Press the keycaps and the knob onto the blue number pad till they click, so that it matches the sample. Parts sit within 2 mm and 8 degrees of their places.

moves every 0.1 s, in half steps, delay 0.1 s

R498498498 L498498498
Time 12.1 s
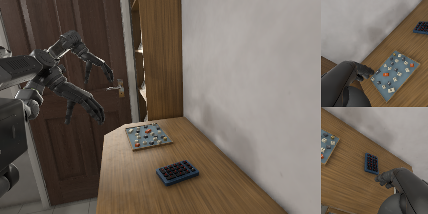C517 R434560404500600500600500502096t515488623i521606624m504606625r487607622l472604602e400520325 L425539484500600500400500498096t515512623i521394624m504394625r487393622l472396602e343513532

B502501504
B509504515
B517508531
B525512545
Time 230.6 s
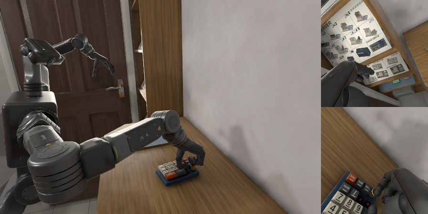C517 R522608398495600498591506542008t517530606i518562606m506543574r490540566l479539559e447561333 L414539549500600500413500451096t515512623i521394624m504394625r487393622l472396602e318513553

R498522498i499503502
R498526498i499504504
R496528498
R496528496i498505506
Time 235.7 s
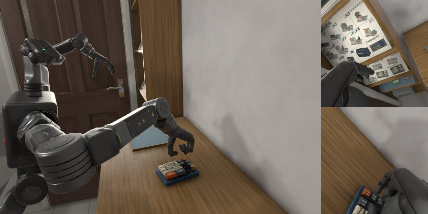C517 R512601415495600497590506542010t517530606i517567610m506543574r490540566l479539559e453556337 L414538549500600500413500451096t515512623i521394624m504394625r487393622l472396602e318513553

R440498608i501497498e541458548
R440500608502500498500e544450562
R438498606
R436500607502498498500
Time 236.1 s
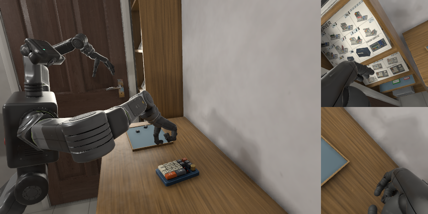C517 R501601435496600498590504543009t517530606i518564608m506543574r490540566l479539559e459548347 L414538549500600500413500451096t515512623i521394624m504394625r487393622l472396602e318513553

R438500608
R440498606502498500500e538458603
R438498606502498498500e531456612
R438498604e525466616
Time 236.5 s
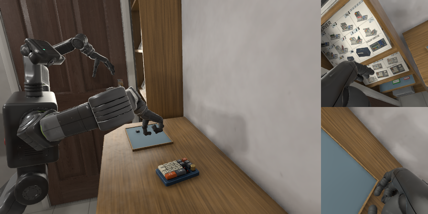C517 R487601458497600498590503544009t517530606i518564608m506543574r490540566l479539559e469539367 L414539549500600500413500451096t515512623i521394624m504394625r487393622l472396602e318513553

R438498604e518474623
R438500606502498500500e510480624
R440512604504498498500e502488622
R443528598e495500621
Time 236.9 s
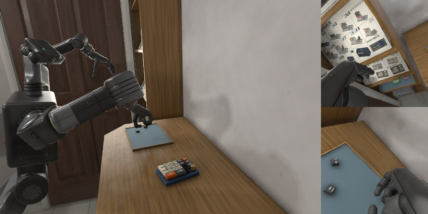C517 R474601481499600499589502545009t517530606i518564608m506543574r490540566l479539559e473533393 L414539549500600500413500451096t515512623i521394624m504394625r487393622l472396602e318513553

R453534577
R469532549502498498500
R484526524
R494518505
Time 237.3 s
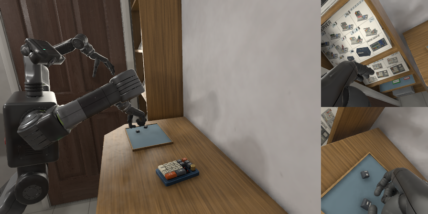C517 R465609497500600499589500545009t517530606i518564608m506543574r490540566l479539559e472535416 L414539550500600500413500451096t515512623i521394624m504394625r487393622l472396602e318513553

R500508498
hold
R500500498
hold
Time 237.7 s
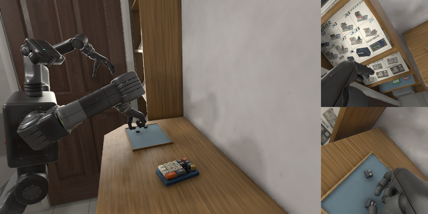C517 R465610497500600500589500546009t517530606i518564608m506543574r490540566l479539559e472536416 L414539549500600500413500451096t515512623i521394624m504394625r487393622l472396602e318513553

hold
hold
R500496496
R499498494
R499498494
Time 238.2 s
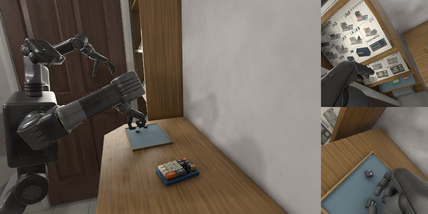C517 R465611497500600500589500546009t517530606i518564608m506543574r490540566l479539559e472536416 L414539549500600500413500451096t515512623i521394624m504394625r487393622l472396602e318513553

hold
R500498496
hold
R500500496
R500510498
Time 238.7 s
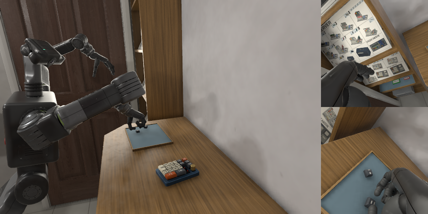C517 R465611496500600500589500546009t517530606i518564608m506543574r490540566l479539559e472536415 L414539549500600500413500451096t515512623i521394624m504394625r487393622l472396602e318513553

R498518496
R498514498
R500508498
hold
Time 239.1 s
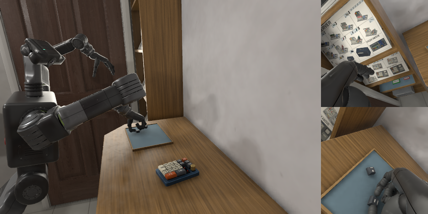C517 R465614496500600500589500546009t517530606i518564608m506543574r490540566l479539559e473538416 L414539549500600500413500451096t515512623i521394624m504394625r487393622l472396602e318513553

hold
Rt500499500i500499500
Rt500504500i500495500
hold
Ri500495500
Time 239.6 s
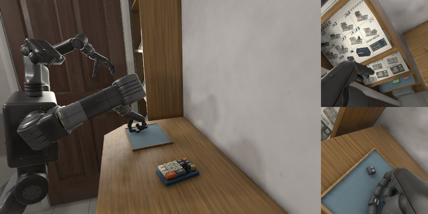C517 R465614496500600500589500546008t517530606i518563608m506543574r490540566l479539559e473538416 L414539549500600500413500451096t515512623i521394624m504394625r487393622l472396602e318513553

Rt500499499i500499499
Rt501503498i501495497m500500499r500500499l500500499
Rt501507496i502492495m500500497r500500497l500500497
Rt501510496i502491495l501500497
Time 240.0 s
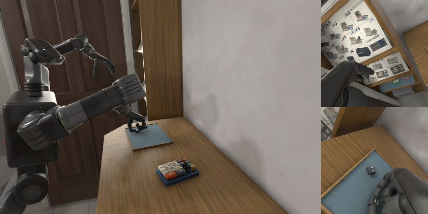C517 R465614496500600500589500546005t518531606i518560608m506543573r490540565l479539559e473538416 L414539549500600500413500451096t515512623i521394624m504394625r487393622l472396602e318513553

Rm500500497r500500497
Rt501510495i502489495m500500497r500500497l501501497
Rm500500497
Rm500500497r500500497
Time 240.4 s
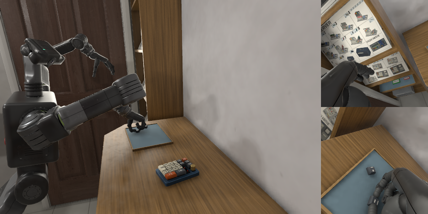C517 R465614496500600500589500546005t518532607i519560608m506544569r491540561l479539555e473538416 L414539549500600500413500451096t515512623i521394624m504394625r487393622l472396602e318513553

Rm500500497r500500497l500500498
hold
R498492498m500500497r499501498l500501498
R500480496
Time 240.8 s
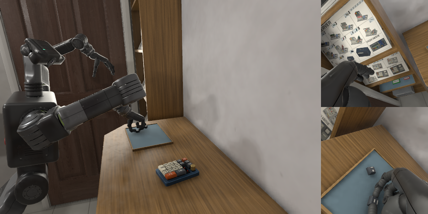C517 R465614496500600500589500546005t518532607i520560609m506544566r491540558l479540553e473538416 L414539549500600500413500451096t515512623i521394624m504394625r487393622l472396602e318513553

R503466490500504500500
R510458477500510500500m500501498r500501499l500501499e494474478
R522452456500518500500e496470458
R536452432500528500500e498472440
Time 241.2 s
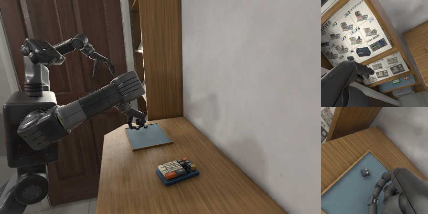C517 R467607493500600500591500541005t518532607i520560609m506544563r490541557l479541551e472533411 L414539549500600500413500451096t515512623i521394624m504394625r487393622l472396602e318514553

R544462417500536500500m500501500r500502499e500480434
R546484413500538500500e502492436
R546496413500538500500e502500436
R548498413500538500500e498500438
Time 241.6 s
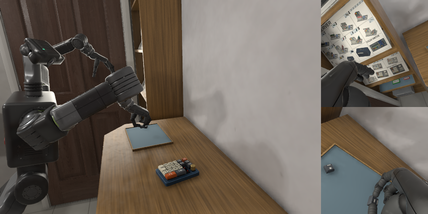C517 R475601478500600500598500520005t518532607i520560609m506545563r490543556l478542551e472531400 L414539549500600500413500451096t515512623i521394624m504394625r487393622l472396602e318513553

R548500411498540500500
R546498411498540500500
R546500411498538500500
R546498413500538500500e492510440
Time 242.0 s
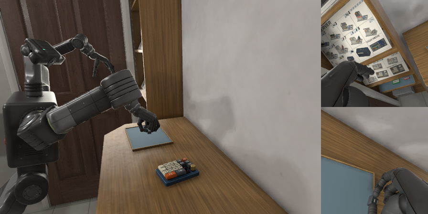C517 R487601457500600500599500487005t518532607i520560609m506545563r490543556l478542551e471533383 L414539549500600500413500451096t515512623i521394624m504394625r487393622l472396602e318513553

R546498413500538500500e489508443
R548498411500538500500e487510445
R548498411498540500500
R546496415498540498500
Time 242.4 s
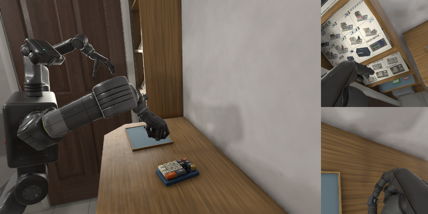C517 R497601439499600501591501459005t518532607i520560609m506545563r490543556l478542551e469536370 L414539549500600500413500451096t515512623i521394624m504394625r487393622l472396602e318513553

R546500413498538498500
R546498413500538500500
R546498413500538500500e486514463
R546498413498538500500e487510469
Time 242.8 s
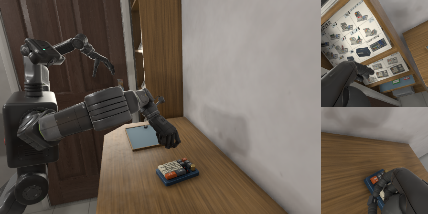C517 R507601420499600501576501435005t518532607i520560609m506545563r490543556l478542551e466540360 L414539549500600500413500451096t515512623i521394624m504394625r487393622l472396602e318513553

R544498415498538498500e489514473
R543498420500538498500e492514479
R536506432500538500500e497512488
R524518454500538500500e504506504
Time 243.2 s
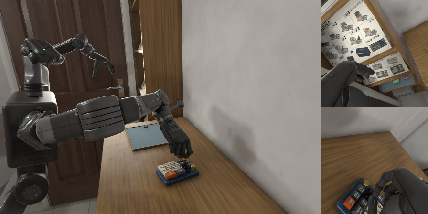C517 R516601404500600500557500418005t518532607i520560609m506545563r490543556l478542551e464542356 L414539549500600500413500451096t515512623i521394624m504394625r487393622l472396602e318513553

R514524475498532498500e509506511
R505518491498520498500
R500510498498512500500t502510495
R496502500
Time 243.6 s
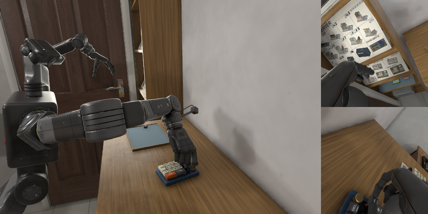C517 R520606397500600500537500407005t518532607i520560609m506545563r490543556l478542551e466544357 L414539549500600500413500451096t515512623i521394624m504394625r487393622l472396602e318513553

hold
R498498500
hold
hold
hold
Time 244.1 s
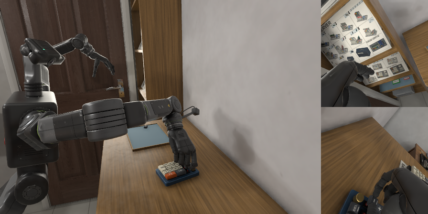C517 R520606397500600500535500406006t519532607i520560609m506545563r490543556l478542551e466544358 L414539549500600500413500451096t515512623i521394624m504394625r487393622l472396602e318513553

R498498504
hold
hold
hold
R498500498502492500500
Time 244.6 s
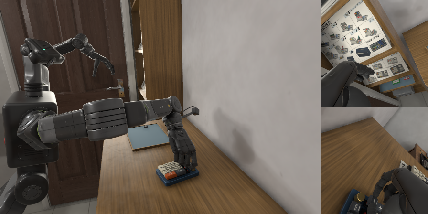C517 R520606398500600500535500406006t519532607i520560609m506545563r490543556l478542551e466544359 L414539549500600500413500451096t515512623i521394624m504394625r487393622l472396602e318513553

R500504498502486500500
R500506498
R498508500
R498510500
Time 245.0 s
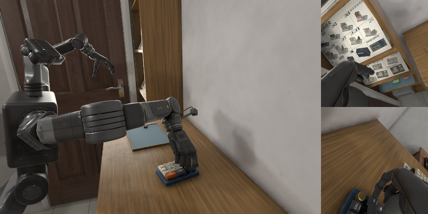C517 R520608397500600500541501409006t519532607i520560609m506545563r490543556l478542551e466545357 L414539549500600500413500451096t515512623i521394624m504394625r487393622l472396602e318513553

R498510500
R498508500
R500506500t500508496i500492496
Rt500503499i500497499
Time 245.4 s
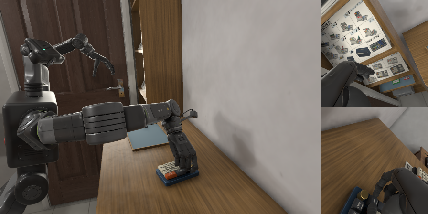C517 R520610398500600500541501409006t519532607i520560609m506545563r490543556l478542551e466545357 L414539549500600500413500451096t515512623i521394624m504394625r487393622l472396602e318513553

Rt500499500i500501500
Rt500498500
Rt500497501i500502500
Rt500496501i500503500
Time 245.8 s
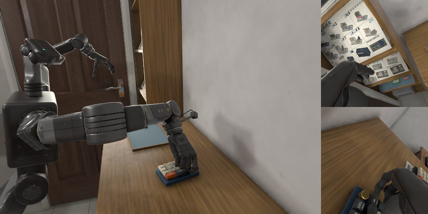C517 R520610398500600501541501409007t519531606i520561609m506545563r490543556l478542551e466546357 L414539549500600500413500451096t515512623i521394624m504394625r487393622l472396602e318513553

hold
Rt500496500
R496498500
R496490500
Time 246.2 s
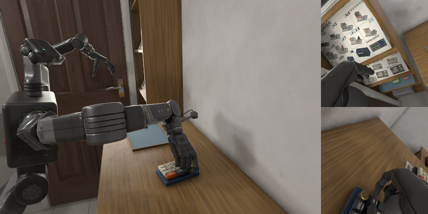C517 R520610397500600501541501409010t519529606i520563609m506545563r490543556l478542551e466546357 L414539549500600500413500451096t515512623i521394624m504394625r487393622l472396602e318513553

R496482504t500497501
R490484517506500501500t500501500i500501499m500499503r500498502l500499501
R481492530513500505500t499503500i499501499m500498507r500499504l500499503
R482500524m500498507r500498507l501497504
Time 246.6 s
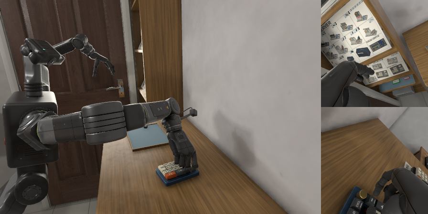C517 R519608400499600504541504409012t519528607i520564608m506545565r490542557l478541551e466545357 L414539549500600500413500451096t515512623i521394624m504394625r487393622l472396602e318513553

R493506509i499500500m500499507l501499505
R498510502i499499500m500500505r500500504l500500504
R500510500r500500502l500499503
R498514500i499500501r500500502l500500502
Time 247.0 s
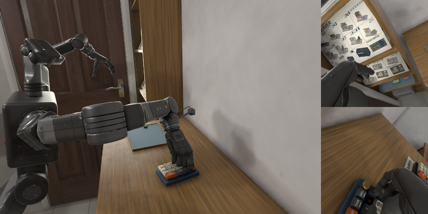C517 R517609402498600506541506409008t518530607i518564607m506543572r490541563l479539557e466545357 L414539549500600500413500451096t515512623i521394624m504394625r487393622l472396602e318513553

R498516500502498502500l500500502
Rr500499501
Ri499502503
Rt499500500
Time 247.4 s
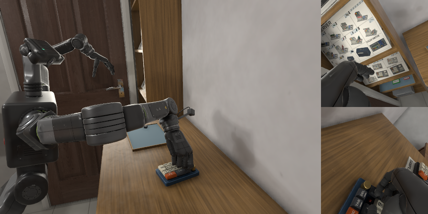C517 R517609402498600506541506409008t518530607i518563606m506543574r490540565l478539559e466546357 L414539549500600500413500451096t515512623i521394624m504394625r487393622l472396602e318513553

Ri499502504
R498512500
R498500500e498490502
R496486502i499503505e498490502
R492476517500496502500e501488508
R485468536500492500500i500501500e504480518
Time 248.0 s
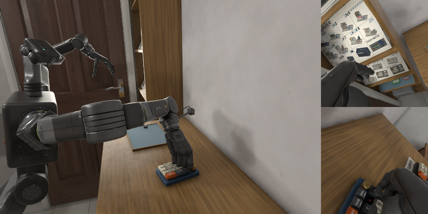C517 R517608403497600506541507409008t517530606i517564610m506543574r490540565l478539559e466544357 L414539549500600500413500451096t515512623i521394624m504394625r487393622l472396602e318513553

R472464569500484500500i500499498r500500501
R461468598498478500500i500498497
R454480613498476498500
R455492617498474498500i500499499e522476580
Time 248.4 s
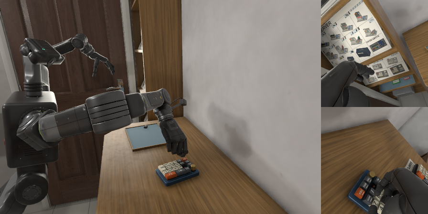C517 R511601419497600505553506415009t517530607i517564608m506543574r490540566l478539559e470539369 L414539549500600500413500451096t515512623i521394624m504394625r487393622l472396602e318513553

R453498617498474500500e518476587
R453498615500474500500e515480589
R453498615500474498500e511486591
R455498615500474498500e505488598
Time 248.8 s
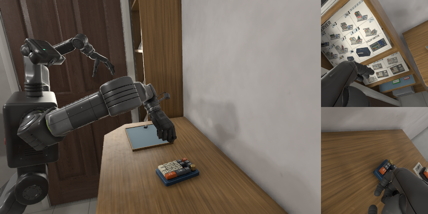C517 R501601445497600503569504427008t517530607i518564608m506543574r490540566l478539559e473534389 L414539549500600500413500451096t515512623i521394624m504394625r487393622l472396602e318513553

R455500615500474500500e499490599
R453498615500472498500
R455498613500472498500
R455498615500474498500
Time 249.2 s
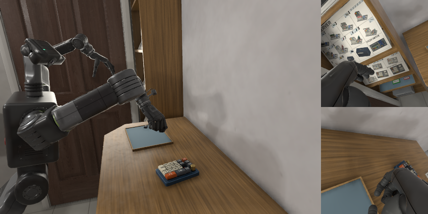C517 R491601470498600501582502442008t517530607i518564608m506543574r490540566l478539559e472533411 L414539549500600500413500451096t515512623i521394624m504394625r487393622l472396602e318513553

R455496615500474498500e475502599
R455500613502474498500e469504597
R454514609502474498500e469516591
R458530602500476498500e468528587
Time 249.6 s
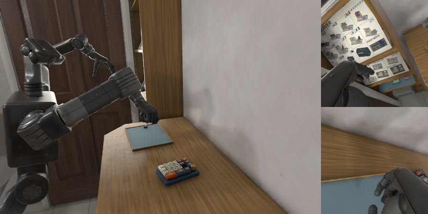C517 R482601492499600500590501457008t517530607i518564608m506543574r490540566l478539559e467534427 L414539549500600500413500451096t515512623i521394624m504394625r487393622l472396602e318513553

R469534577502480498500
R480530548502488500500e489534537
R492524519502494500500e502534518
R498518504e505526508
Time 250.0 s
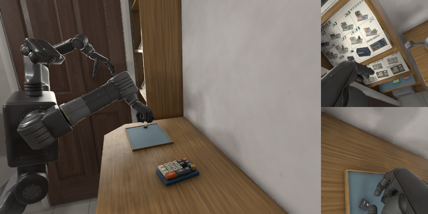C517 R475609511499600499596501471008t517530607i518564608m506543574r490540566l478539559e463542442 L414539550500600500413500451096t515512623i521394624m504394625r487393622l472396602e318513553

Re504512500
R500500496
hold
hold
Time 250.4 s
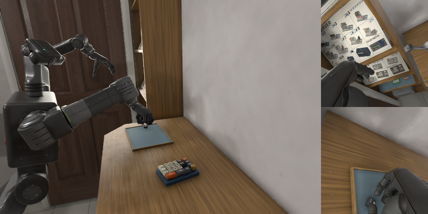C517 R475611511500600500596500471008t517530607i518564608m506543574r490540566l478539559e463544442 L414539549500600500413500451096t515512623i521394624m504394625r487393622l472396602e318513553

hold
hold
R500498496
R501498494
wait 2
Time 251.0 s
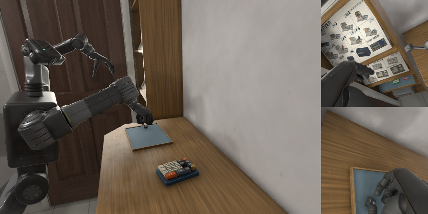C517 R475611510500600500596500471008t517530607i518564608m506543574r490540566l478539559e463543442 L414539549500600500413500451096t515512623i521394624m504394625r487393622l472396602e318513553

hold
R498508498
R498516498
R498516498
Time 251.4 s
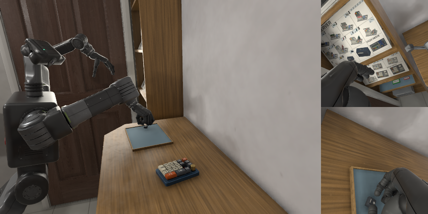C517 R475613510500600500596500471008t517530607i518564608m506543574r490540566l478539559e464545442 L414539549500600500413500451096t515512623i521394624m504394625r487393622l472396602e318513553

R500508498
hold
hold
Rt500502500i500497500
Rt501505500i501495500
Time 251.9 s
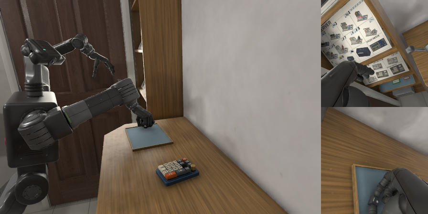C517 R475614510500600500596500471008t517530607i518563608m506543574r490540566l478539559e464545442 L414539549500600500413500451096t515512623i521394624m504394625r487393622l472396602e318513553

Ri501495500
Rt500503500i501495500
Rt500501498i500497498
Rt501505497i501494496m500500498r500500498l501500498
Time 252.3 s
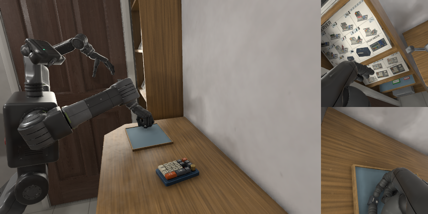C517 R475614510500600500596500471004t517532607i518561609m506543574r490540566l478539559e464545442 L414539549500600500413500451096t515512623i521394624m504394625r487393622l472396602e318513553

Rt501509495i501491494m500500497r500500497
Rt501510495i502491495m500500497l501500497
Rt501511495i502489495m500500497r500500497
Rm500500497r500500497l500500498
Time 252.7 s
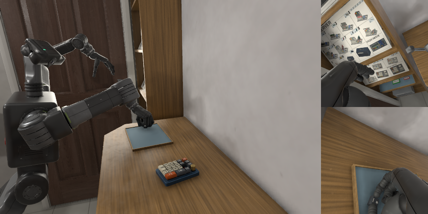C517 R475614510500600500596500471005t518532607i518560608m506543571r490540563l479539557e464545442 L414539549500600500413500451096t515512623i521394624m504394625r487393622l472396602e318513553

Rm500500497r500500497l500500498
Rt501511494m500500497r500500497l500500498
hold
R500496496m500500497r500501497l500501498
